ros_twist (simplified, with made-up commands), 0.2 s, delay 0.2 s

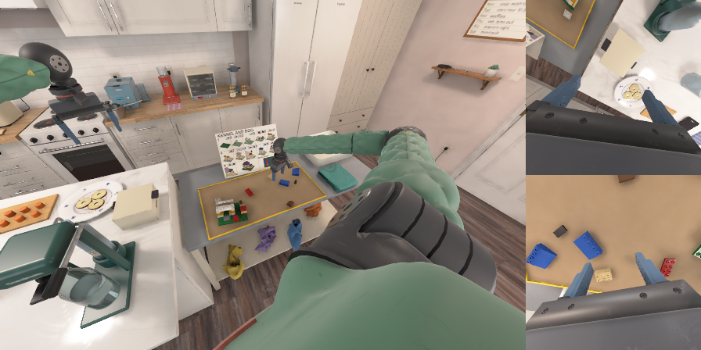R 603 -668 118, 0 2 -100, -10 99 2, 76. L 899 -36 533, 0 0 -100, 0 100 0, 110. Camera 124 -65 846, 52 -51 -69, -70 -71 0

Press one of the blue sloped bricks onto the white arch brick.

right_twist: {linear: {x: 0.004, y: -0.247, z: -0.009}, angular: {x: 0.01, y: -0.02, z: 0.60}}
right_gripper: {position: 0.076}
left_twist: {linear: {x: 0.000, y: 0.000, z: 0.000}, angular: {x: 0.00, y: 0.00, z: 0.00}}
left_gripper: {position: 0.110}
